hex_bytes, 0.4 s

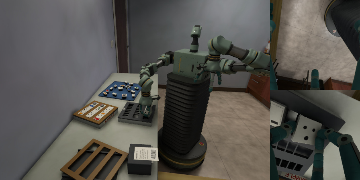R 67 593 857, 2 100 1, -31 2 -95, 29, tips 0 -45 146, 10 8 147, 1 10 142. L 448 364 841, 0 100 0, -70 0 72, 142, tips 0 82 147, 71 -41 147, -71 -41 147. Base. Camera 658, -1 43 90, 100 1 0

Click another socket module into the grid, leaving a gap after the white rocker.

7FD7FC7FC800800800D5C8006388278B789288B7EA89A8257FB8017FE800800800000800800800800800800800800800800800800
